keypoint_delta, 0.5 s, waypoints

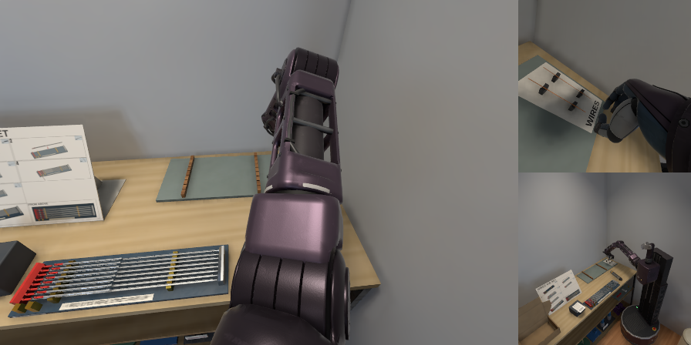R 140 477 573, -2 100 -1, 100 2 -5, 3, tips 15 28 90, 15 50 91, 5 37 62, -8 34 56, -18 33 50. Base. Head -72 42. Camera 1329, 0 67 74, 100 0 0

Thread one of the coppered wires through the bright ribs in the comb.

R520524512500500504509500504t500499501i500502500m500500500r500500500l500500500 B500500500 E501500
